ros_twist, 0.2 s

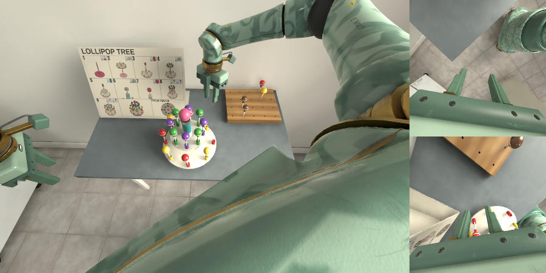R 480 -316 153, -11 8 -99, -97 -24 8, 32. L 432 219 233, 0 0 -100, -100 -2 0, 48. Base. Head -33 60. Camera 103 -38 637, 42 -28 -86, -55 -83 0

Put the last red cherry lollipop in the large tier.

right_twist: {linear: {x: -0.023, y: -0.257, z: -0.023}, angular: {x: -0.19, y: -0.32, z: 0.15}}
right_gripper: {position: 0.032}
left_twist: {linear: {x: 0.000, y: 0.000, z: 0.000}, angular: {x: 0.00, y: 0.00, z: 0.00}}
left_gripper: {position: 0.048}
cmd_vel: {linear: {x: 0.000, y: 0.000}, angular: {z: 0.00}}
head: {pan: 0.00, tilt: 0.00}
